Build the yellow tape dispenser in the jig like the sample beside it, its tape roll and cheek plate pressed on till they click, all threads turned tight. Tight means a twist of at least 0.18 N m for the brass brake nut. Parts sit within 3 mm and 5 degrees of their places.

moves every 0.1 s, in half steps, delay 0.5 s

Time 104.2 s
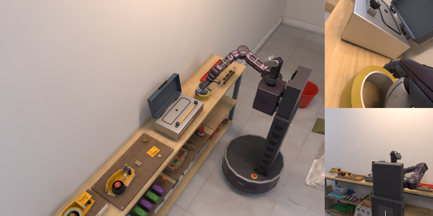C546 R568896669500600499408500461081t513472592i517599598m504596602r490595599l477590585e643829711

R499494496t498509503i500489504m500490502r500493502l499500500
R501482496i500488505m500489503l500499500
R500462498t496508503i500487505m500488503
R500440498t495509503i500486505m500488503r501493502l500501499
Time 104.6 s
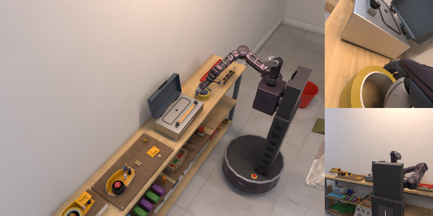C546 R568896669500600499408500461081t514480598i518597599m504597602r489594600l477588586e643829711

R500422498
R505414495t494511504i500485505m501488502r501493502e517458494
R509414491
R525420481502496500500t495513504i500485505m501488502r501492502
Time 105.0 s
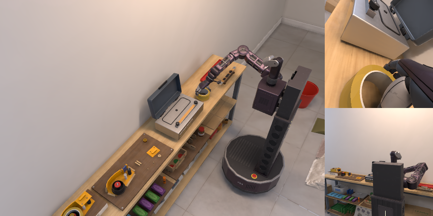C546 R568892669500600499408500461081t515480598i517596600m503596602r489593601l477586587e644828712

R548432468502488500500
R570450457500480500500t495516505i499485504m500488502
R583470448500476500500e539474513
R590486443500474500500t495517505i499483505m500487502r501492502e537476511
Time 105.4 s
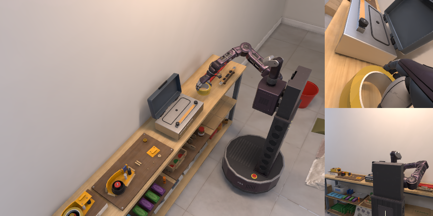C546 R570874668500600500408500461081t513478598i518595601m504595603r489592601l477586587e647820711

R592494439500474498500e533480508
R594496440500474498500e531484508
R594494440500474498500e528482504
R584496446500478500500t495516505i499482505m500486502r501491502e522484501
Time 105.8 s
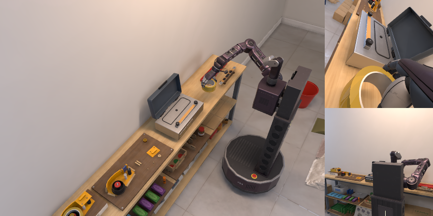C546 R582866661499600500413500450081t513478598i518594601m504595603r489592601l477586587e655814713

R566496456500482500500e516488500
R544498469498486498500e508492499
R522498485e502498498
Rl499501500
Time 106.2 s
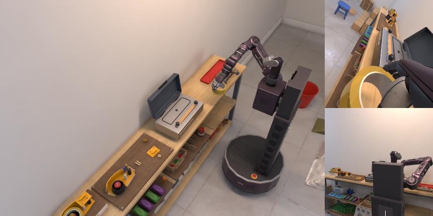C546 R601864649500600501424500435081t513479598i518595601m503595603r489592601l477586587e661810714

hold
hold
hold
hold
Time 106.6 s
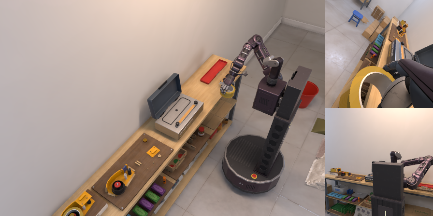C546 R611864643500600500430500428081t513478598i518594601m503594603r489591601l477586587e664807714

Rt496516505m501487502r502490503l501500500
B500504500
B500508500
Rr502488503 B500514500
R499500494502500500500 B501518500
B501522500
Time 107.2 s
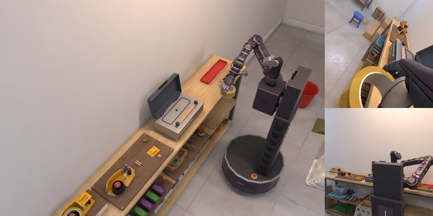C546 R611864643500600500430500428081t513478598i518594601m503594603r489591601l476587586e664808714

B501527500
B501531500
B501536501
B501539501
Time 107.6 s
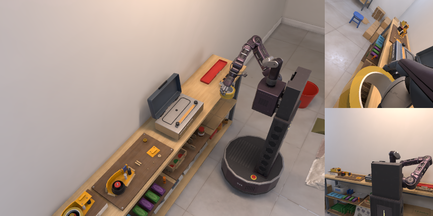C546 R607864638500600501430500428081t513478598i518594601m504594603r490591602l477587586e660808710

Rt496516505i499482504m500486502r502487503 B501543500
B501546500
B501550501
B501554501
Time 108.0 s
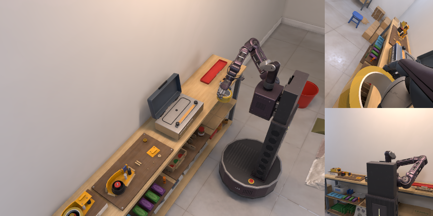C546 R600864628500600501430501428081t513478598i518594601m504594603r490591602l477587586e652807699

B501557500
B501560500
R500498498 B502563500
B502564501
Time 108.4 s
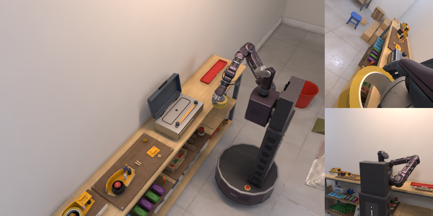C546 R588864612500600500430500428081t514478598i518593601m504594603r490590602l477587586e641807683

B502567501
B502569501
B502570500
B501572500
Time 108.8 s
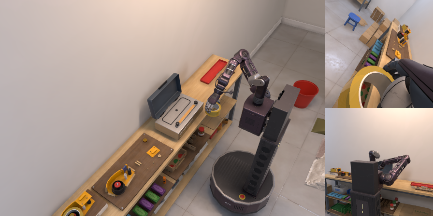C546 R573864591500600501430501428081t514478598i518593601m504594603r490590602l477587586e625807662

B501574501
B502576501
B502575501
B502575500
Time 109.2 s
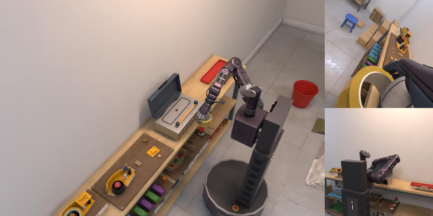C546 R555864567500600501431501428081t514478598i518593601m504594603r490590602l477587586e607807638

Rt494517505 B502576500
B502576500
B502575501
B502575501
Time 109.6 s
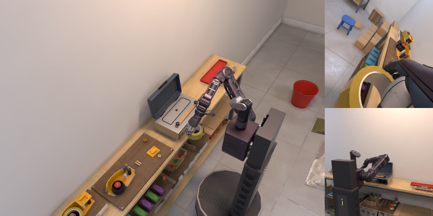C546 R536864541500600501431501428081t514478598i518593601m504594603r490590602l477587586e588807612

B502574501
B502573501
B502572500
B502570500
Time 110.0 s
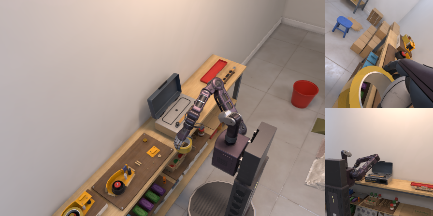C546 R517864514500600501431501428081t514478598i518593601m504594603r490590602l477587586e569807586

B501567501
B501565501
B502563500
B502560500
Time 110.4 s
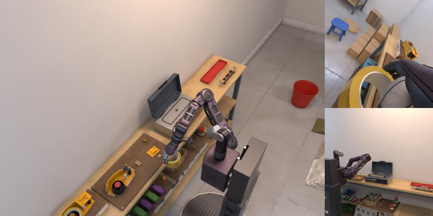C546 R496864486500600501431501428081t514478598i518593601m504594603r490590602l477587586e550807560

B501557501
B501554501
B501550500
B501547500
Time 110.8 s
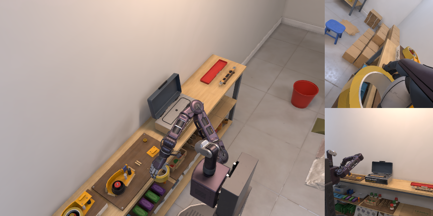C546 R480864463500600501431501428081t514478598i518593601m504594603r490590602l477587586e533807537

B501544500
Rt493517505i500482505m501486502 B501540501
B501535501
B501531500
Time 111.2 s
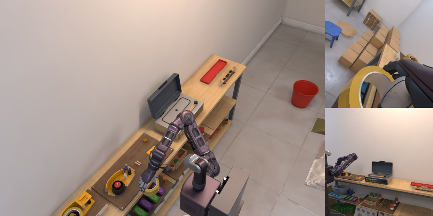C546 R468864446500600501431501427081t514478598i518593601m504594603r490590602l477587586e520807518

B501527500
B501523500
B500519500
B500514500
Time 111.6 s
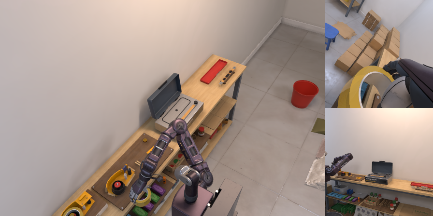C546 R456864431500600501431501427081t514478598i518593601m504594603r490591602l477587586e509807504

B500509500
B500505500
hold
Rt495517505r501488503
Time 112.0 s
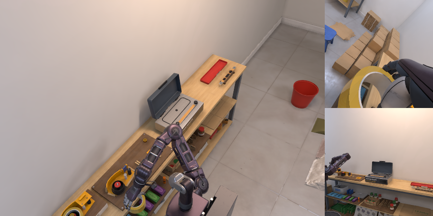C546 R451864424500600501431501427081t513478598i518593601m504594604r490591602l477587586e503807496

hold
hold
hold
R486502518
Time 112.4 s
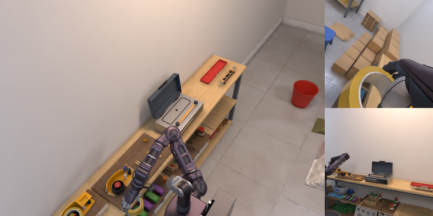C546 R450864422500600501431501427081t513478598i518593601m504594604r490591602l477587586e502807493

R471504541
R453506567500502500500
R441508581
R436508591500502500500e502548529
R434508592500502500500e499542520
